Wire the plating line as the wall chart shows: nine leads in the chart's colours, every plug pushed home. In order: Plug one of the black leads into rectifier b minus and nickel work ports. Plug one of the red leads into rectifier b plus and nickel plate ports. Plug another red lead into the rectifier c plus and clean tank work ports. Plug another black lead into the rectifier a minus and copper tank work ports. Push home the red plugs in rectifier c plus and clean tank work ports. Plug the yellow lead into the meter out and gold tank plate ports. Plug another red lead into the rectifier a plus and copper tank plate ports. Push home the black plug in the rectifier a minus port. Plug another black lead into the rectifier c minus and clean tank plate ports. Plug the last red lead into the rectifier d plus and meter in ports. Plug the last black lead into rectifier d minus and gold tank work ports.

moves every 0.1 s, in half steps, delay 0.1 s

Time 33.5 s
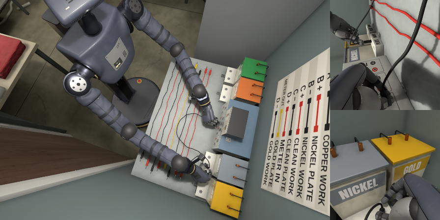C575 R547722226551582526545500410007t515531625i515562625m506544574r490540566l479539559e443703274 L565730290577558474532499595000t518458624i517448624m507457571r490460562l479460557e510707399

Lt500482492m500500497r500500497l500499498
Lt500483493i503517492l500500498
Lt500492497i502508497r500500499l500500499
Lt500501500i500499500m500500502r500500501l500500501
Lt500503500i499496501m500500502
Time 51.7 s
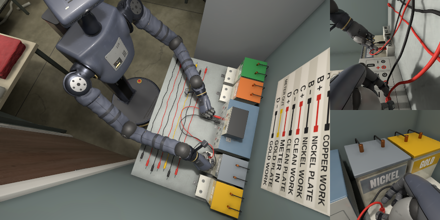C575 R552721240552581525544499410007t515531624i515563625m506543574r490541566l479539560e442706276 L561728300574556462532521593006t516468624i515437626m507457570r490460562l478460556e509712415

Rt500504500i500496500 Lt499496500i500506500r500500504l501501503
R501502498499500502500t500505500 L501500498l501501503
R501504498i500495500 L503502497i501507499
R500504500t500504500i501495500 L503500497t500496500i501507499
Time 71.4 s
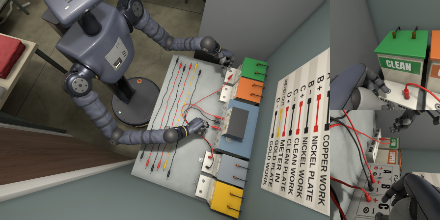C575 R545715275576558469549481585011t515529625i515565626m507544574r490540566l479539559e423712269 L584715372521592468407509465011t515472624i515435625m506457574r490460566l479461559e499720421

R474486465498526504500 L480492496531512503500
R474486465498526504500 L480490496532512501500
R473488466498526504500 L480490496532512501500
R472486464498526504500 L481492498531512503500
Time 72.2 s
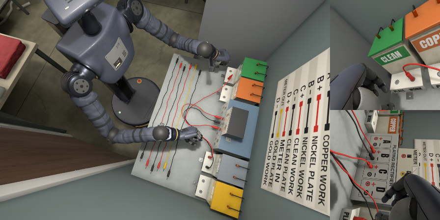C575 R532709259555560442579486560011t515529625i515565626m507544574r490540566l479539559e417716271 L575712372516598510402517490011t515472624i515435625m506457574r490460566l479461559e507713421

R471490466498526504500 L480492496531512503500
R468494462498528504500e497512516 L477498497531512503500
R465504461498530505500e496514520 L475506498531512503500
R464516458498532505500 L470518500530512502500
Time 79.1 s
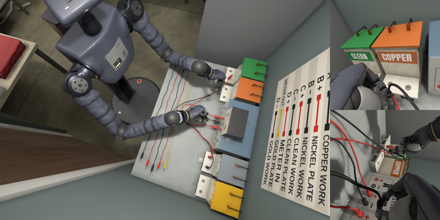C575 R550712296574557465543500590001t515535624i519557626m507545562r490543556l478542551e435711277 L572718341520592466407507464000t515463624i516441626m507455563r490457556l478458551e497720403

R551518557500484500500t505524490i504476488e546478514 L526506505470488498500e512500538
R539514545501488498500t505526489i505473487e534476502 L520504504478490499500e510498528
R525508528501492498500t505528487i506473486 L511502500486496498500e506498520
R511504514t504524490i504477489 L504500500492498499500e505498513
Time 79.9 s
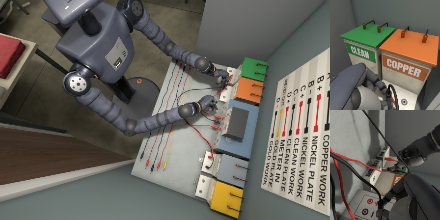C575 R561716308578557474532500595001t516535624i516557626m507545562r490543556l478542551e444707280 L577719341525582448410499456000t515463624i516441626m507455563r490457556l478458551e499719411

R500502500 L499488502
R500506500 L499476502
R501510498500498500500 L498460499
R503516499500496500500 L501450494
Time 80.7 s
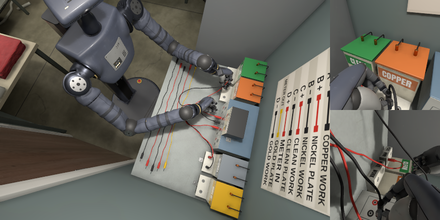C575 R562722308578558476530499596001t516535624i516557626m507545562r490543556l478542551e444707280 L580709335526583450410501456000t515463624i516441626m507455563r490457556l478458551e507712405

R504520500500496500500 L511538474e510492502
R504518500t501513496 L504548491e499504513
R507514499500498500500 L501550498e490512513
R508512497 L500544500
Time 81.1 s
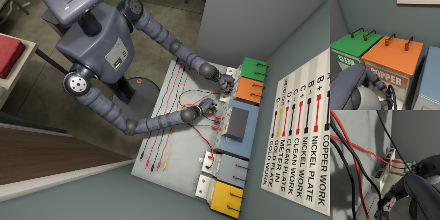C575 R563726308579558478527499596002t516535624i516557626m507545562r490543556l478542551e444707281 L582718331526584452410502456000t515463624i516441626m507455563r490457556l478458551e507712406

R509508495500498500500 L500530500
R508504497 L498518499
hold
L499502502
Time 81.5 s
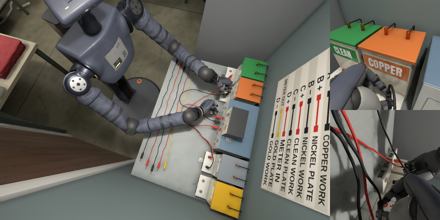C575 R565728307579558479526499597002t516535624i516557626m507545562r490543556l478542551e446707281 L582724331526584452410502456000t515463624i516441626m507455563r490457556l478458551e506713407

hold
hold
R501500498498500499500 L500500500
R503500497 L500502500498500499500
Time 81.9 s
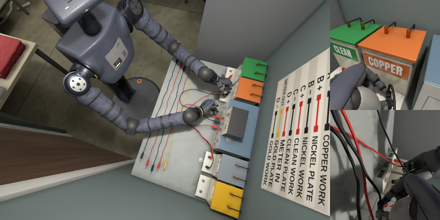C575 R565727307579557479526500597002t516535624i516557626m507545562r490543556l478542551e446707281 L582724331526584452410502456000t515463624i516441626m507455563r490457556l478458551e506713407

R506498496 L500506500
R510498498 L500510500
R510498498498502499500 L500510500
R507500499 L500508500
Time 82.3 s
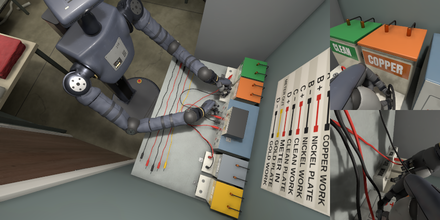C575 R567727306579557478526500596002t516535624i516557626m507545562r490543556l478542551e447706282 L582726331526583451410502456000t515463624i516441626m507455563r490457556l478458551e505714407

R503500499500500500500
hold
hold
hold
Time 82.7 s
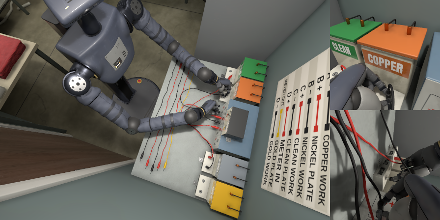C575 R568727306579557478526500596002t516535624i516557626m507545562r490543556l478542551e448705282 L582726331526583451410502456000t515463624i516441626m507455563r490457556l478458551e505714408

R503500499 L500504500
R507500499 L500510500
R512500497t500514495 L498516499
R516500494t500515495i502486495 L500522500500500500500t501485495i503516494
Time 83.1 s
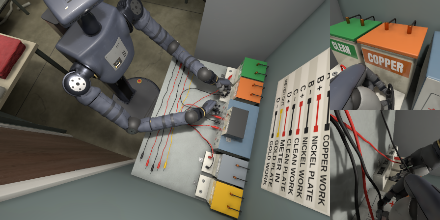C575 R568727306579557478526500596002t516535624i516557626m507545562r490543556l478542551e449705283 L582727331526583451410502456000t516463624i516441626m507455563r490457556l478458551e505715408

R518500493t501518493i503483493 L501526498t501482493i503519492
R518500493t502520493i504480492 L500524500t501479492i503521491
R516500494t501522491i504477490 L500522500t502477491i504524490
Rt500518494i498481492 Lt502476490i505524489
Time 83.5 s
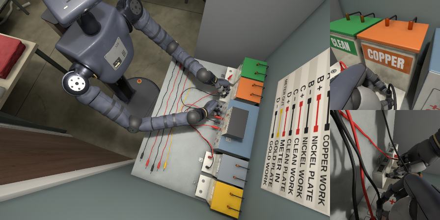C575 R571727305579557478526500596000t515538623i526556626m507545562r490543556l478542551e451703284 L582729331527582450410503456000t517463624i516442625m507455563r490457556l478458551e504715408

R505506498t502504499i493493497 L501512498t500482493i503518493m500500502r500501502l500501501
R503502497t504497501i499500500 L501504498t499495498i501506498m500503504r500502506l501502505
R498504499t502495501i501503500 L501500498t499505500i500498500m500501509r500501506
R493506501500502500500t501495500i500504500 L501494498t499506500i500497500r500502507
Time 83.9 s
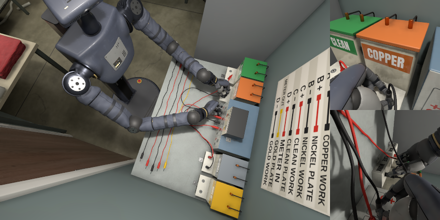C575 R571727305579557478527500596002t515535624i517559626m507545562r490543556l478542551e450703283 L582729331527583451410502456001t516465624i516440625m507458568r490459561l479460555e504715408

R480506506500504500500 L501478498497500501500t498505500i499497500m500499506r500501505l500500502
R467502512500508500500 L501462498r500501503
R467500512500508500500t500500501i500502500m500499503r500499502l500499501 L500462500497500501500t499500500i500499500r500500502l500500502
R474502508500506500500i499501500m500499506r501497503l501497503 L500472500497500501500t500499500e513490501
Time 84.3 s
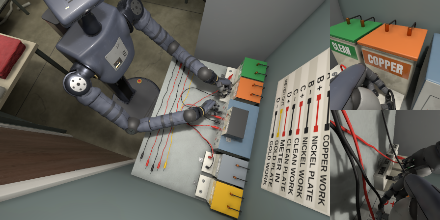C575 R565728307578557474531500595007t516532624i517562626m507545563r490543556l478541551e445708282 L582723331526582449410501455007t514469624i515437625m507457574r490460565l478460557e505714407

R487502505r500498506l501498505 L503486499
Rt499500500m499500506r500499504 Ll500500501
Ri499500500m500500502l500500502 L500500500i500501500
Rm500500502r500500502l500500502 Ll500501501
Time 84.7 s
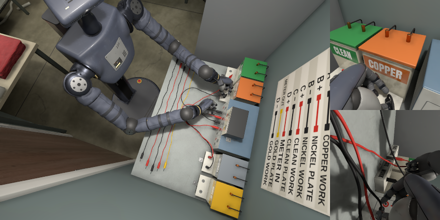C575 R564728307578557473532500595007t515532625i516562626m506544570r490540562l478539556e444709282 L582722331526582449410500455006t515468624i516438625m507457574r490460566l478460559e506713407

Rt500505500i500494500m500500504r500500505l500500504 Lt500497500i500504500l501501501
R503500499t500506500r500500504 L499502502t500496500i500505500
R504500500502500501500t500506500i501493500 L499504502i500505500
R504502500t500505500i501493500m500500501 L499504502t500496500i500505500
Ri501494499 Li500505500
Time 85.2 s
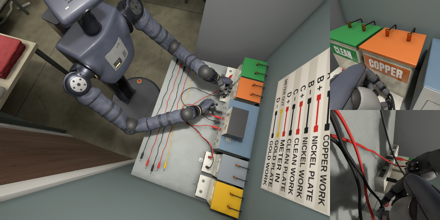C575 R564728307578557474532500595000t515537625i516557626m506544574r490540566l478539560e444709282 L582722331526582449410500456000t515465624i516443626m507457574r490460566l479461560e506713408

Rt501510497i502489496m500500499r500500499l501500499 Lt500497500i501505500
Rt502520493i503480492m500500497r500500497l501500497 L498502499t500496500i500500499
R503500499t502526489i504474488 Lt500499500i500501499
R503500499t502525489m500500497r500500497l501500497 L499504497t501492497i502512496m500500499r500500499l500500499
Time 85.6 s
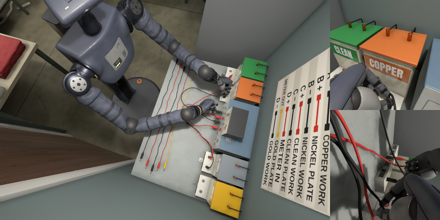C575 R564728307578557474532500595000t516539625i519554626m506544572r490540564l479539558e444708282 L582722331526582449410500455000t515462624i516444626m507457574r490460566l479461560e506714408

R510498498m500500497r500500497l501501497 L500514500t502484494i504521493m500500497r500500497l500500497
R518498495m500500497 L500524500t503479491i505526489
R526496490m500500497r500500497l500500498 L500536500m500500497r500500497l501500497
R533498488500500500500m500500497l500500498 L498550499t502478491i505525489m500500497r500500497l501499498
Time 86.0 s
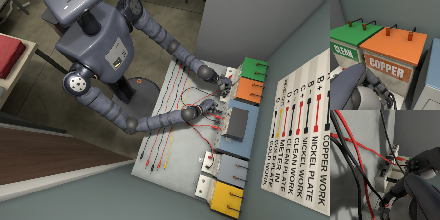C575 R565729307577558474532500595000t515542624i518551625m506544569r490540561l479540555e446707283 L582723331527581448411501455000t515462624i516447626m507457571r490460564l479461557e505714408

R533490490m500500497r500501497l500500498 L498556499m500500497r500500497l501499498
R533488490t500521491m500500497l500501498 L499558497m500500497r500500497l500500498
R531488489m500500497r500501498 L501552492t501484494i504518492m500500497r500500497l500500498
Rm500501498r500501498l500501499 Lt501483493i504519491m500500497l500500498
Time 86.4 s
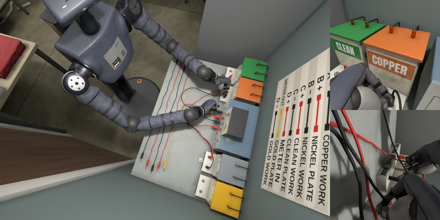C575 R568730307577559474532501595000t522544623i518551625m506544565r490541558l479540552e449705284 L582725333528580447411502455000t517458623i517451625m507456567r490460560l479460554e504715410

R517486490l500501499 L500550489t501482492i504520490m500500497r500499498l500499498
Rm500501499r499501499 Lt500481492i504521490m500499498
R517488490r499502499 L501550487
R515488491 L501546487t500485494i503517492m500499499r499499499l500499499
R512488492r500501500 L501540487t499491497i502512495m500500501r499498499l500499500
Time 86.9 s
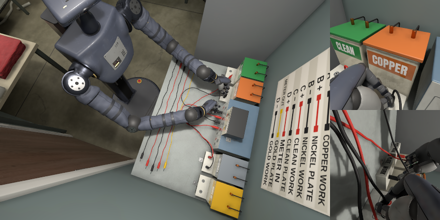C575 R568730306577559474532501595000t523545623i518552626m506545563r490543556l478542551e449705284 L582725333528580447411502455000t517459623i517450625m507456564r491459558l479459552e504715409

R509488495 L502528490t499496499i501507498m500500502r499499501l500500501
R503486497t495518492i503477489 L500518489m500501503
R496482500t494510495i502485493m500499503r500499502l500499501 L498506495t499500500i500502499m500501504r500500503l500500502
R486474503t493495499i499501498m500498507r500499504l500499503 L495494502t499507500i499493500m500500506r500500504l500500503
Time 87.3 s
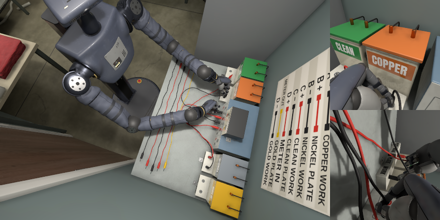C575 R568730306577559474532501595000t523545623i518552626m506545563r490543556l478542551e447706283 L582724332527581448411501455000t516460624i517449626m507456566r490458558l478459553e505715409

R475458507t492485501i497511499m500499507r500497507l501497506 L486480516t499511501i498487500m499500506r500501503l500501503
R465444506t492492502i498504500m500499508r500498507l501498507 L479466532t499504501i499493500m499500506r500500502l500501503e502498529
R458444501502500496500t494491501i498505500m500500502r500499505 L470456553t500503501i499494500m500500503r500500502
R459466493504500500500t498497500i499502500m500500502 L468460564t500501500l500500502
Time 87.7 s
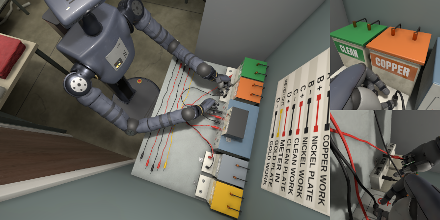C575 R562721307578557474532500595003t515534624i516560626m506543572r490540564l479539558e443707279 L579719337526582449410501456004t515467624i516440625m506456574r490459562l478460556e505715414

R468476477507498499500t500498500m500500502r500500502 L465462574r500500502
R474482465510498498500m500500502 L465460581r500500502
R474488454512500497500 L472466579l501500501
R479492449512502497500m500500501 L486478572r500501501e495496561
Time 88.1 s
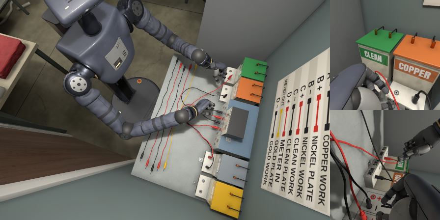C575 R555716302579558478531494595007t514531624i515562625m507543574r490540566l479539559e436708273 L571711353526582449410501455007t515469624i516438625m507456574r490459565l478460558e502717427

R486498448511500496500 L515500561r500501501
R494504449511500496500 L541520551l500501501
R497508451510500498500 L559532541
R498512454508500497500 L564538532
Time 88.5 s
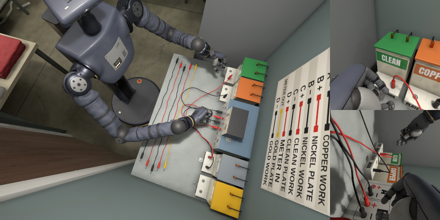C575 R553716291580557482531485594007t514531625i515562625m507543574r490540566l479539559e432707269 L576712366526582449410500456006t515468624i516438625m507456574r490460566l478460559e501716437

R501518463508500497500 L563534516
R502528475505500498500 L554528502l501500500
R505538489503500499500 L541518481
R507542499 L530512467
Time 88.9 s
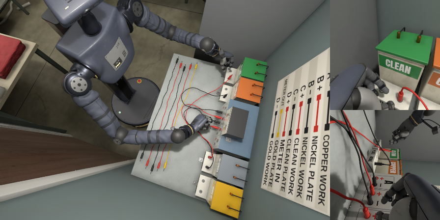C575 R553720284581556485531480593007t514531625i515562625m507543574r490540566l479539559e431709270 L588719369525582449410500456006t515468624i516438625m507456574r490460566l479461559e503714435

R507536503 L521508468
R508528501 L511508474
R508516501 L506508485
R506506501 L502506495
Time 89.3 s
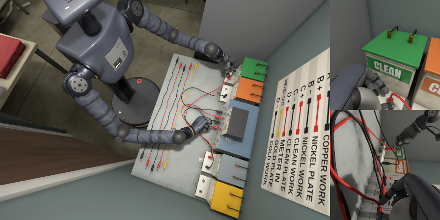C575 R555728284581556485531479593007t514531625i515562625m507543575r490540566l479539559e432710273 L592721362526582449410500456007t515468624i516438625m507456574r490460566l479461559e505714429

Le502496505
hold
hold
R500500500
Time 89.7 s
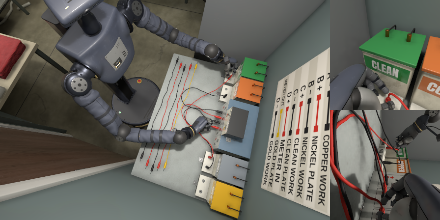C575 R556728284581556485531479593007t514531625i515562625m507543575r490540566l479539559e433710273 L593722362526582449410500456007t515468624i516438625m507456574r490460566l479461559e506713430

Rt500505500i500497500 Lt500496500i500504500
R504500500t501506500i501496500 L500504500
R507500499i501496500 L501508498t499495500i500505500
R510500498501500498500t500505500i500496500 L501510498499500502500t500496500i501505500
R508500497t500505500i500496500 L501508498t500496500i501505500
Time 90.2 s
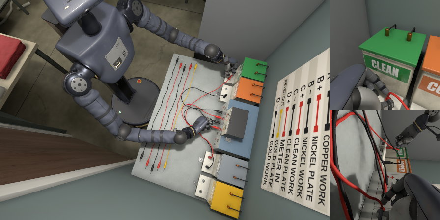C575 R557728284581556485531479593000t515537625i516558625m507543575r490540566l479539559e434710274 L593723362526582449410500455000t515464624i516442626m507456574r490460566l479461559e505714430

Rt500503500i500496500 Lt500496500i500501500
R502498501t500505498i501496498 Lt500496498i500505498
R504500500t501513495i502488495m500500497r500500498l500501498 L500504500t501488496i502513495m500500498r500500498l500500498
R508500497t502522491i504481491r500500497l501500497 L500510500t502479492i504523491m500500497r500500497
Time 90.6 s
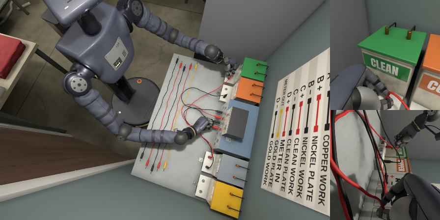C575 R557728284582556486531479593000t515538625i516556625m507543574r490540566l479539559e435709274 L593723362525582448410500456000t515462624i516444626m507456574r490460566l479461559e505714429

R513498495t502525490i504477490m500500497r500500497l501501497 L499520502t502478491i504524490m500500497l501500497
R520498494m500500497r500500497l501501497 L499530502m500500497r500500497
R524496495i498481491m500500497r500500497 L499538502t502478491i503523489m500500497r500500497l501499498
R527490494t501519491m500500497r500500497l500500498 L501540503m500500497l500500498
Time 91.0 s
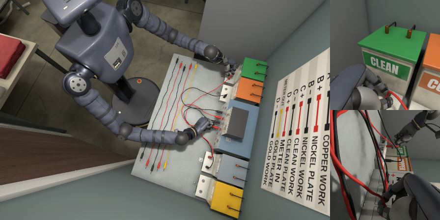C575 R558729283581557486531479593000t518545623i519550623m507543570r490540562l479540555e437709275 L593724361527581448410501456000t516460624i518445626m507456570r490460562l479461556e504715430

R523486493m500500497r500500497l500500498 L500540504m500500497r500500497l500500498
Rm500500497l500500498
Rm500500497r500501497l500501498 Lm500500497r500499497l500499498
R519484491m500500497l500501498
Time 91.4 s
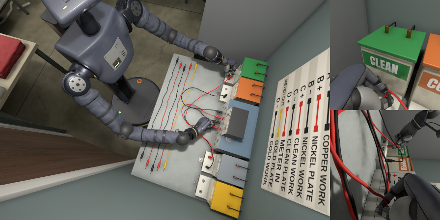C575 R559730283581557486530479593000t518542624i517550624m507544566r490540559l479540553e438708276 L593725361527580447410501456000t518459624i518447625m507456567r490460559l479460554e504715430

Lm500500497r500499498l500499498
R510482493m500501498r500501499l500501499 L496532505
R504482495 L494526504
R502482496m500501499r499501499 L493518506m500499499r500499499l500499499
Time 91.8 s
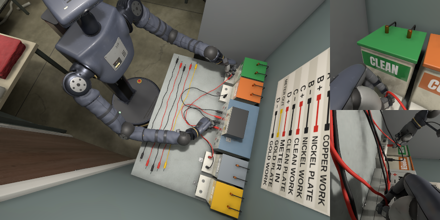C575 R560730283581557486530479593000t521544623i517551624m507544564r490541557l478541551e438708276 L594725361527580447410501455000t520459624i518449624m507456564r490459557l478459552e504715430

R495482498t497519492 L492508508t498480491i503519491
R487474501501502498500t496511495i502489495m500500502r500500501l500499501 L490496513t497488495i501511495m500500502r500500501l500500501
R478464501t495496499i500502499m500499507r500499503l501499503 L485486524t496502499i499497499m500501506r500501504l501501503
R465448500499502497500t494485501i499511500m500499506r500498508l501497506 L477472538t496511501i499488501m500502508r500501508l501503506
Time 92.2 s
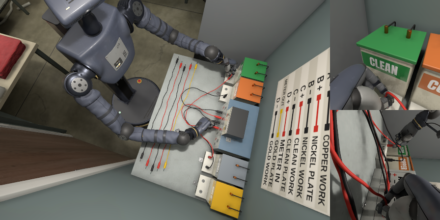C575 R560730283581557486531479593000t521544623i516553625m507545563r490542556l478542551e436709275 L593724361526581448410500456000t519459624i517448625m507455563r490458557l478458551e504715430

R454434495499506497500t494484501i499511500m499499508r500499505l501498507 L468460547504500500500t495512500i498488500m500501508l501502507
R453444493500510500500t496489501i499509501r500500503 L464460532509504500500e503490534
R463466480499518502500t499496501i499504501r500500502 L467476512514506502500t499504500r500500502l500500502e507488523
R469478467498526504500r500500502l500500501 L466484492521508503500i500499500m500499501r500500502l500500501
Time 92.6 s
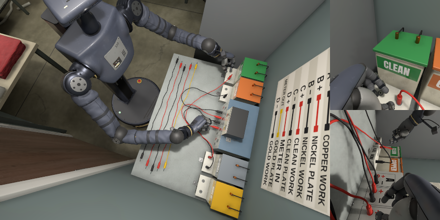C575 R550718282580556481536479591011t515528624i516565625m506543573r490540563l479539559e427709268 L586717369525584452410502457011t515472624i515435625m507457573r490459564l479461559e504713437

R468480462498532505500m500500501r500500502l500500501 L459486480527510503500
R466480459498534505500i500499500r500500502 L455486474530512502500
R464480458498536504500 L456486470530512502500
R465482456498538504500 L457488468530512502500
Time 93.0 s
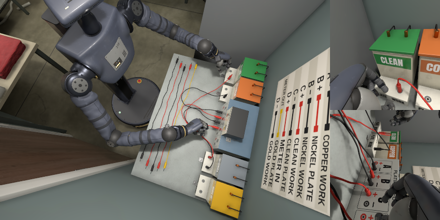C575 R543713272571559461557483580012t515528625i515566626m506543574r490540566l479539560e420710266 L578714365520592468407508465012t515472624i515434625m507456574r490460566l479461559e508710433

R463482455498538505500 L456490470531512503500
R460482456498538505500e490522522 L456490470531512503500
R459482458498536505500e493520521 L456488470529510504500
R462484462498532505500e495514515 L459490473525510502500
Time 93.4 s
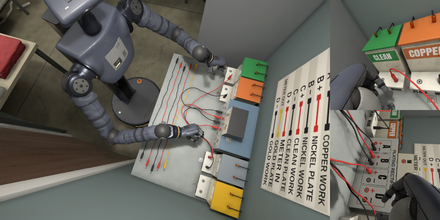C575 R534709262556560443578486561011t515528625i515565626m506543574r490540566l479539560e417715270 L568712359517598488404513476012t515472624i515434625m507456574r490460566l479461560e513707425

R467486466496528505500 L466492478523510501500
R475490476497520503500 L476496485517506501500
R486494487499512502500 L487498490510504502500
R493496495500506500500 L493500495504502502500
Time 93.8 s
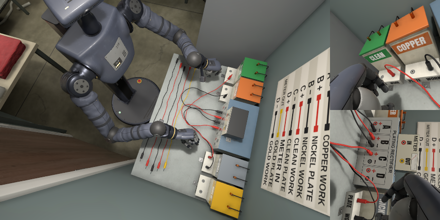C575 R527707255543560433588489546011t515528625i515565626m506543574r490540566l479539560e417716272 L561711356516599502403516483012t515472624i515434625m507456574r490460566l479461560e515706420

hold
hold
hold
Le494508493
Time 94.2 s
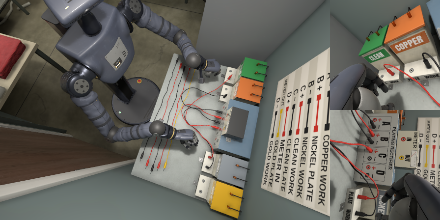C575 R526706255542560432589489545011t515528625i515565626m506543574r490540566l479539560e416716272 L561711355515599503403515484012t515472624i515434625m507456574r490460566l479461560e515706420

Le477526477
Le461540463
Le454542456
Le451538452
